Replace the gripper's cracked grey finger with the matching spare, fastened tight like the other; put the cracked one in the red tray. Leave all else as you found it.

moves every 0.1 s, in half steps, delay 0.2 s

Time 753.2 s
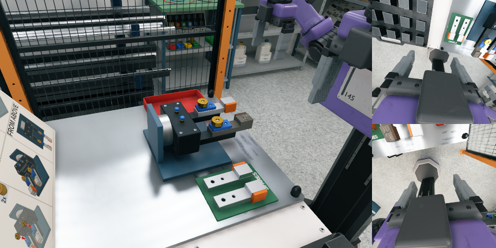C538 R562570429500600500462500592094e584534508 L559551323500600500462500592094e638519340

hold
B500500494
B500500480
B500500465
R500500504 L498498505 B500500461
B500500472
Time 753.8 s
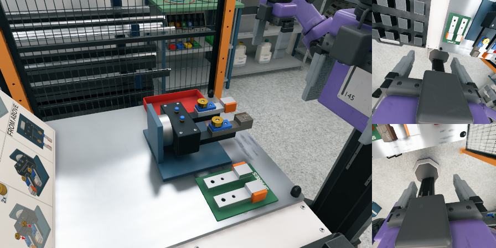C538 R563569432500600500465500594094e586534509 L556551326500600500465500594094e636519340

B503500485
B514500483
B530499467
L490506498 B545498450
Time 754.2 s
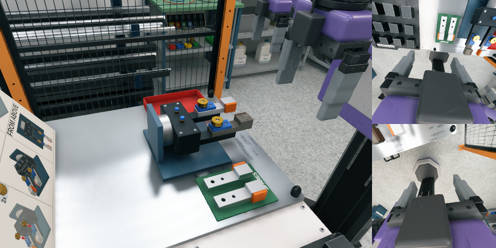C538 R564570441500600499472500596094e593534516 L549551336500600500472500596094e629519343

B553497441
R488506508 B554497440
B548498446
B536499460
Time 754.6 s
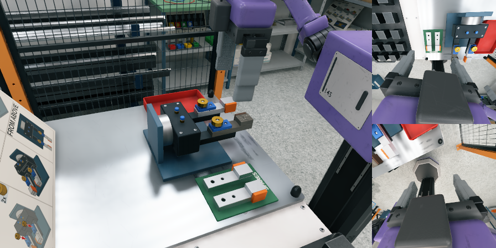C538 R548570451500600500486500599094e590534521 L518552350500600500486500599094e604519345

B520499477
R509496495
R507496496 L509496495
hold
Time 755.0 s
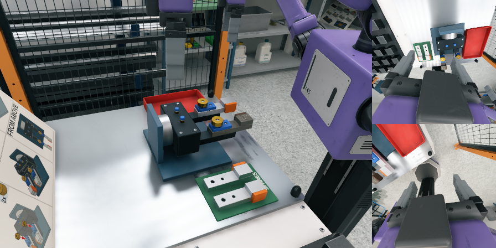C538 R539570461500600500496500600094e588534527 L498552362501600500497500600094e580519350

hold
hold
hold
hold
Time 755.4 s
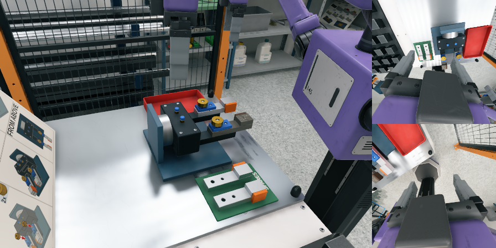C538 R540569460500600500496500600094e588534526 L500551361500600500496500600094e580519350

hold
hold
hold
L500500500500502500500
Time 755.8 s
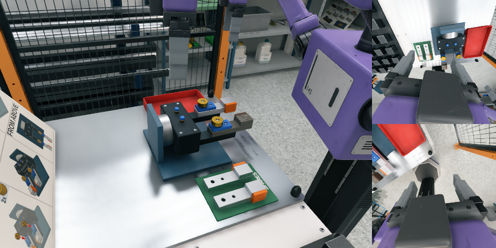C538 R540569460500600500496500600094e588534526 L500551361500600500496500600094e580519350

L504502503500514500500
L507506505500532500460
L513514509500566500460
L518522513500596500462
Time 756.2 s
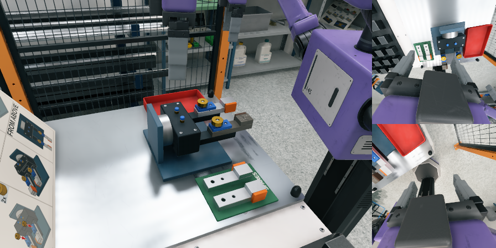C538 R540570460500600500496500600094e588534526 L500552362500600500500500600094e580519350

L522528518500620500500
L526530520500632500500
L528530520500636500500e511504443
L529530521500638500500
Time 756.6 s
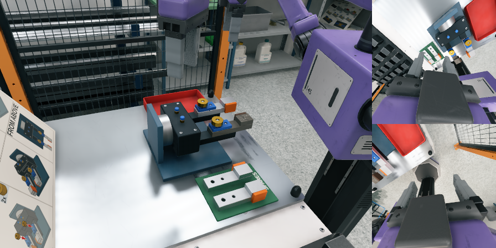C538 R540570460500600500496500600094e588534526 L503555364500600500552500585050e583518346

L528530520500638500500
L528530520500640500500
L528530520500640500500
L529530521500638500500e485532443
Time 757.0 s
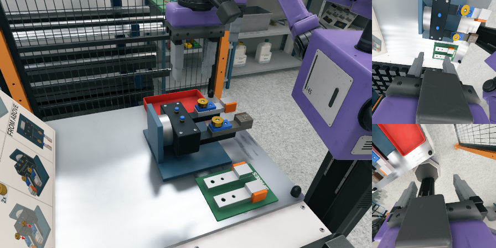C538 R540570460500600500496500600094e588534526 L508561367500600500597500522050e584519336

L527530522500638500500e479538446
L526530520500638500500e477542449
L526530520502638499500e477544454
L528530520500638500500e475546459
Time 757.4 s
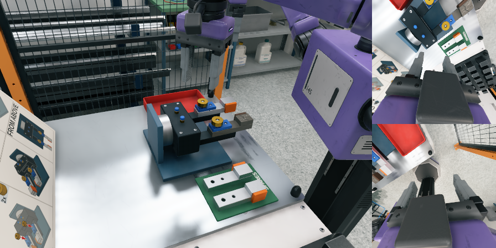C538 R540569460500600500496500600094e588534526 L512566371500600500584500445050e582523327

L528530520500638500500e474548462
L528530520500638500500e472550467
L528530520500638500500e472550472
L528530520500638500500e471552474
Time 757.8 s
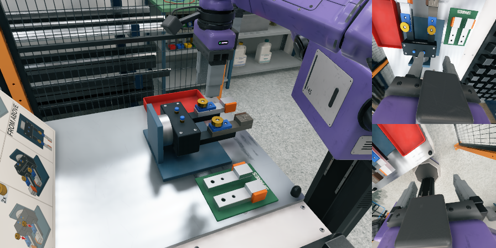C538 R540570460500600500496500600094e588534526 L517571374500600500518500402050e578531320

L527530522500638500500e469554480
L527530522499638498500e469556482
L526530520499634498500
L525528519501626497500
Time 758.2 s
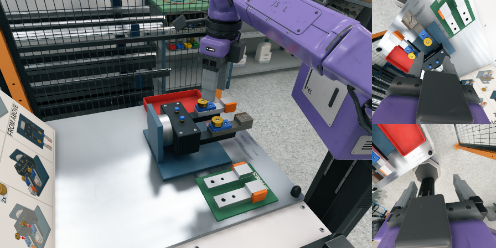C538 R540569460500600500496500600094e588534526 L521576378499600500442499418050e574539315

L521524514502602499500
L514516511502572499500
L509510504500540500500
L504504503500518500500
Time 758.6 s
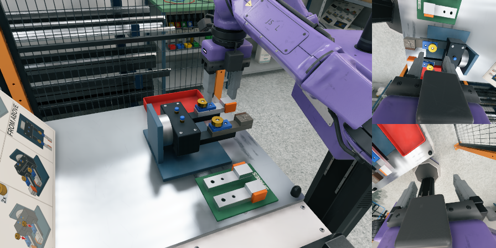C538 R540570460500600500496500600094e588534526 L525580381500600500404500474050e569548313

hold
hold
hold
hold
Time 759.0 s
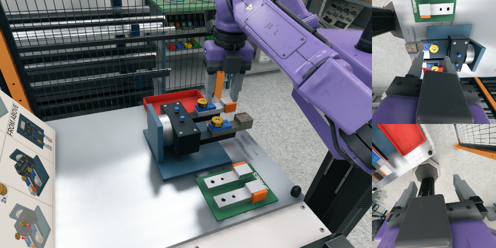C538 R540570460500600500496500600094e588534526 L526581381500600500401500486050e568550313

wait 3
L500508500500500500488
L500518500500502500500
L500538500500504500500
L500554500500506500500
L499564498
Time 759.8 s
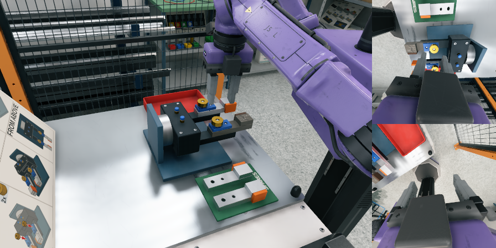C538 R540570460500600500496500600094e588534526 L526583381500600500401500486038e568551312

L499566498500504500500e491548487
L499560498
L500552500500502500500
L500538500
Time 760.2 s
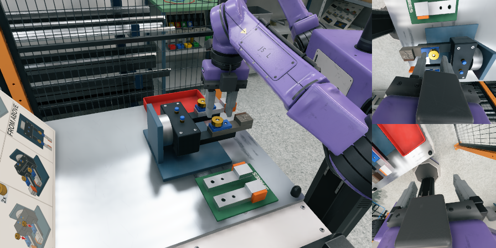C538 R540570460500600500496500600094e588534526 L526593381500600500401500489038e567556311

L502526499
L502514499
hold
hold
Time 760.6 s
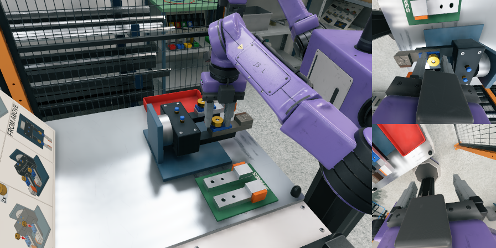C538 R540570460500600500496500600094e588534526 L526599381500600500401500490038e566561309

hold
L501500502500500500483
hold
hold
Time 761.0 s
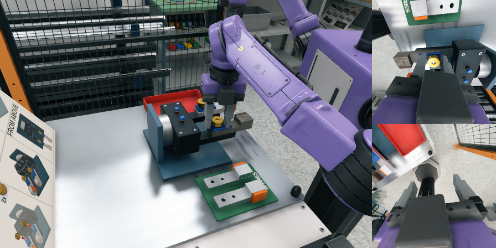C538 R540570460500600500496500600094e588534526 L526600381500600500401500490035e566562309

hold
hold
L500500500500500500490
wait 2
L500500500500454500500
L500500500500408500500
L500500500500370500500e514456502
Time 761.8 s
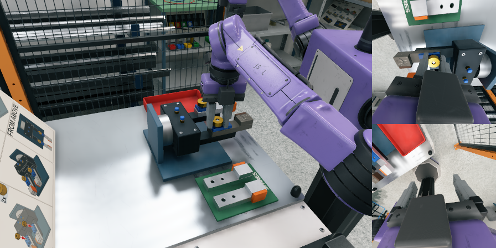C538 R540570460500600500496500600094e588534526 L526600381500600500401500489029e566562309

L500500500500360500500
L498498501500358500500
L498498501500358500500e519452506
L497498499500356500500
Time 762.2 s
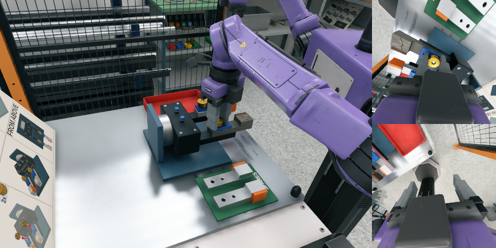C538 R540569460500600500496500600094e588534526 L526600381500600500431500427029e568556309

L497498499500356500500
L497498499500356500500e521452514
L496498497500356500500
L496498497500356500500
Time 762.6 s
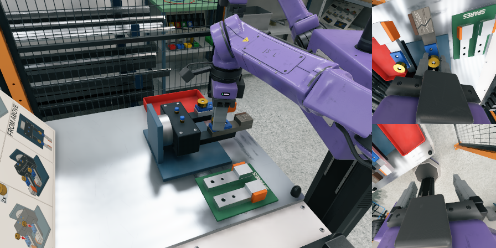C538 R540569460500600500496500600094e588534526 L526600381500600500507500400029e571548311

L496498497500356500500e522450520
L498498496500356500500
L498498496499356498500
L498498496499358498500e527448531
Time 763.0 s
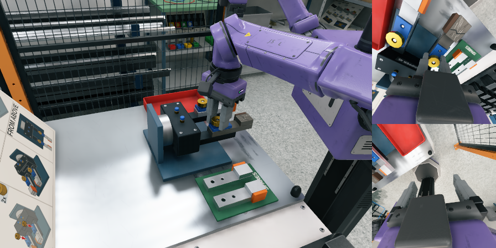C538 R540569460500600500496500600094e588534526 L526600382500600500571500430029e575539313

L500498496497358499500
L500498496497356499500e529450539
L500498496497356499500
L502498495499358498500
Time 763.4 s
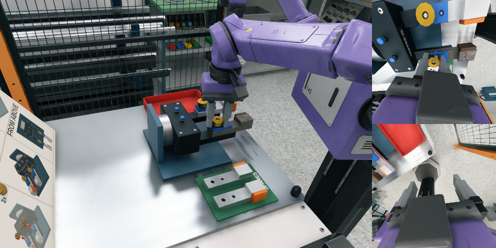C538 R540570460500600500496500600094e588534526 L526600382500600501599500515029e579531318

L502498495499360498500e533450553
L502498495499362498500
L503498496499362498500
L503498496499362498500e533458566
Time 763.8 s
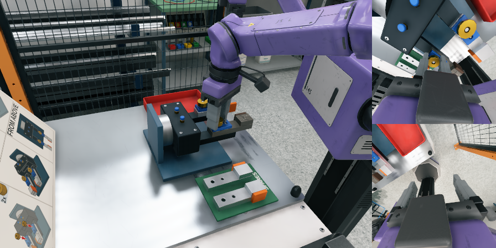C538 R540570460500600500496500600094e588534526 L525600382500600500556500583029e585522326

L503498496499362498500
L503498496497362499500
L504498498498370501500e532472571
L504498498498406501500
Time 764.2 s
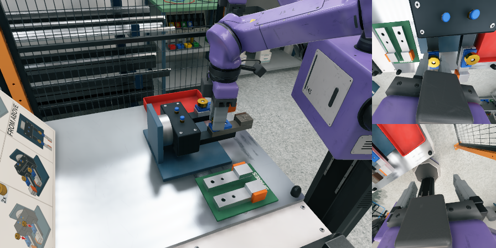C538 R540570460500600500496500600094e588534526 L525600381500600501480499598029e590515336

hold
L502498499500482500500
hold
hold
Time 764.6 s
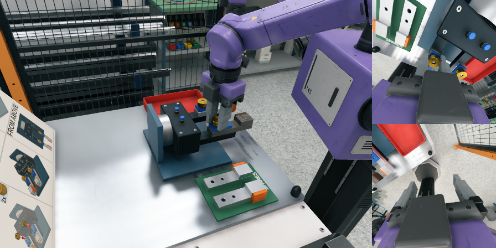C538 R540570460500600500496500600094e588534526 L525600381500600500435500576029e594511345

hold
L502498499499546498510
L502498499499592498509
L502500499500628500500
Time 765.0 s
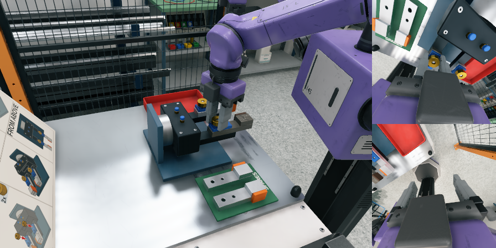C538 R540570460500600500496500600094e588534526 L526600381500600500434500575030e594511346

L500502500500640500500e467534425
L500502500500642500500
L500500500500642500500
L500500500500640500500e465548435
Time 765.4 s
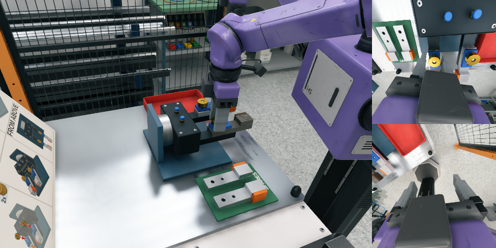C538 R540570460500600500496500600094e588534526 L526600381500600500498500600038e591515337

L500500500500640500500
L500500500500640500500
L500500500500642500500e466552450
L500500500500642500500
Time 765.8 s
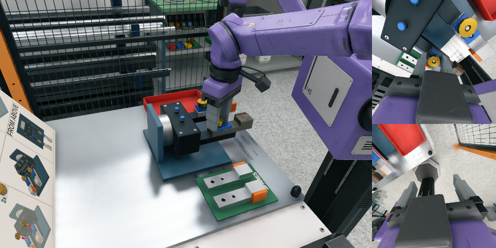C538 R540570460500600500496500600094e588534526 L526600381500600500572500570038e585522326

L500500500500642500500
L500500500500640500500e471554465
L500500500500640500500
L500500500500640500500
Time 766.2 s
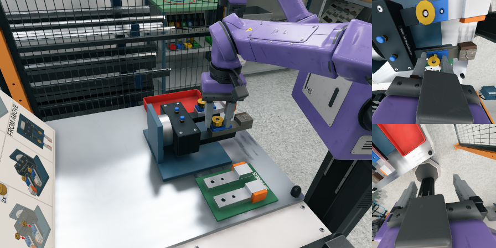C538 R540570460500600500496500600094e588534526 L526600381500600500600500495038e579531318

L499500498500642500500e475552477
L500500500500642500500
L500500500500642500500
L500500500500642500500e478550484
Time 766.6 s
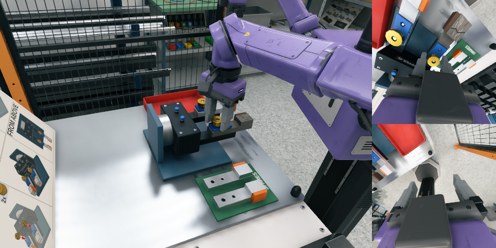C538 R540570460500600500496500600094e588534526 L526600381500600500564500424038e575539314

L500500500500642500500
L500500500500640500500
L500500500500640500500e479550490
L500502500500642500500
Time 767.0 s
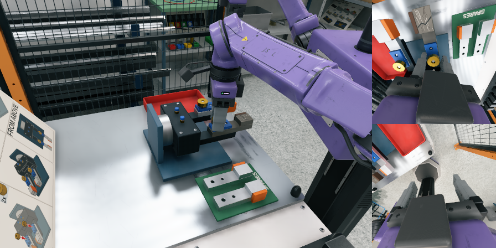C538 R540570460500600500496500600094e588534526 L526599381500600500488500401038e571548311

L500502500500642500500
L500502500500642500500e483548497
L502500499500634500500
L502500499499596498500
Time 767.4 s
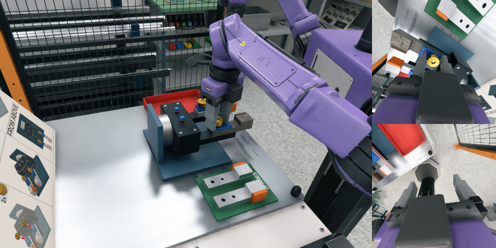C538 R540570460500600500496500600094e588534526 L526600381500600500426500433038e568556310

L500500500499544498483
L500500500500472500500e501494502
L500500500500414500500
L500500500500376500500
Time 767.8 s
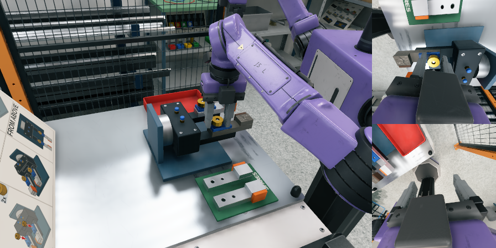C538 R540570460500600500496500600094e588534526 L526600381500600500401500487029e566561309

L500500500500360500500e517454503
L500500500500356500500
L500500500500356500500
L497500499500356500500e520452508
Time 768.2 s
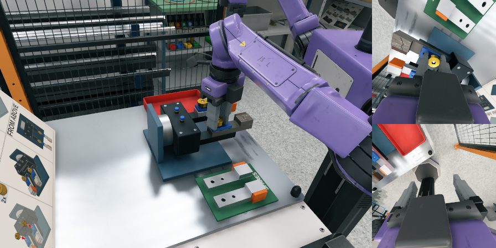C538 R540569460500600500496500600094e588534526 L526600381500600500424500435029e568556310

L497500499500356500500
L497500499500356500500e519454511
L497500499500356500500
L498500496498358501500
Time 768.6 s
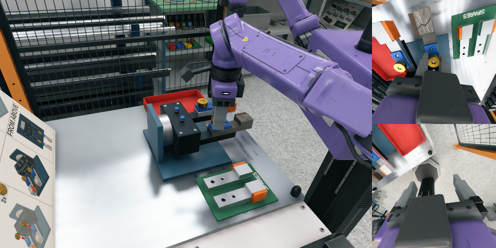C538 R540569460500600500496500600094e588534526 L526600381500600500497500400029e571548311

L498500496498358501500e523450520
L498500496498358501500
L498500496500356500500
L498500496500356500490e527450531
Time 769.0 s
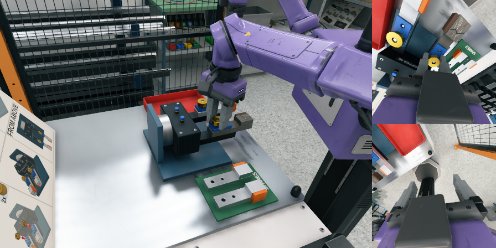C538 R540570460500600500496500600094e588534526 L526599382500600500578500438029e575539313

L500500496499356498500
L500500496499356498500
L500500496499356498500e531448543
L500500496499358498500
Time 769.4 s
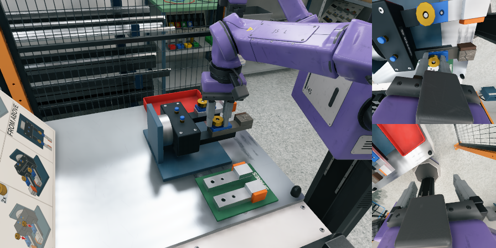C538 R540570460500600500496500600094e588534526 L526599382500600501599500516029e579531318

L500500496499360498500
L503500496499362498500e533454557
L503498496499362498500
L503498496499362498500e532460564
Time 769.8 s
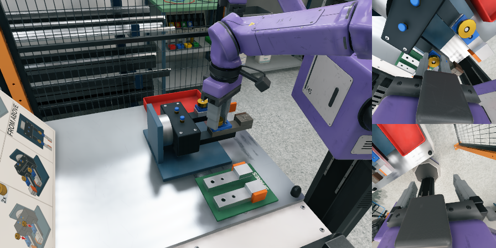C538 R540570460500600500496500600094e588534526 L526599382500600501556500583029e585522326

L503498496499362498500
L503498496497362499500
L503498496497370499500e530472572
L502498499497406499500
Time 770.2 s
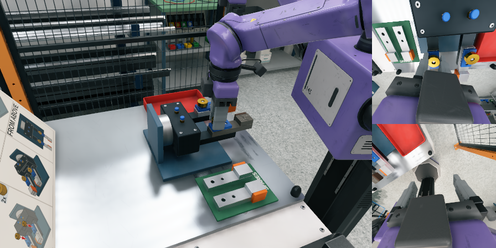C538 R540570460500600500496500600094e588534526 L526599381500600501479499598029e590515336

hold
hold
L502498499500496500500
hold
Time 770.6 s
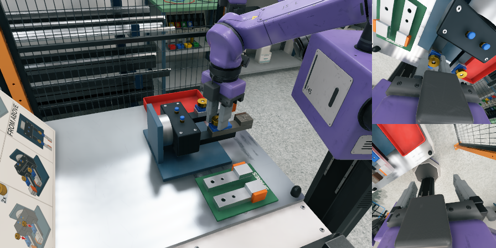C538 R540570460500600500496500600094e588534526 L526599381500600500434500576029e594512345

hold
hold
L502500499500546500510
L502500499500592500509
L502500499500628500500
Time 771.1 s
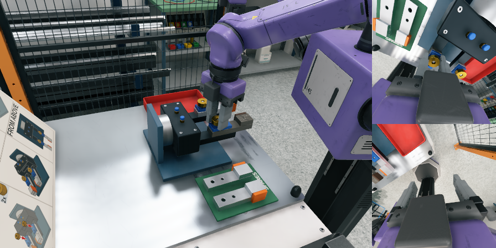C538 R540570460500600500496500600094e588534526 L526599381500600500434500575029e594511345

L500500500500638500500e465534426
L500500500500640500500
L500500500500640500500
L500500500500640500500e464548438
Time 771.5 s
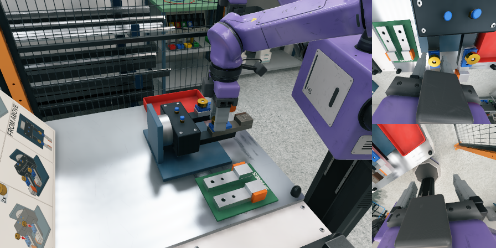C538 R540569460500600500496500600094e588534526 L526599381500600500498500600038e591515337

L500500500500642500500
L500500500500642500500
L499500498500642500500e467552452
L499500498500640500500
